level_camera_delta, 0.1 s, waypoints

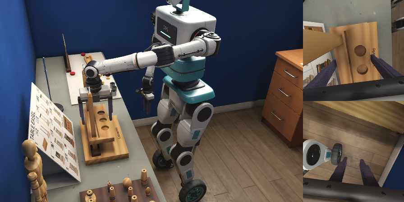R 0 1241 1804, 0 100 0, -46 0 89, 42. L -232 813 1104, 0 100 0, 96 0 29, 115. Base. Camera 1728, 1 54 84, 100 -3 0

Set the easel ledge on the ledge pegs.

R500500500500500500500 L500500500500501499502 B500500500
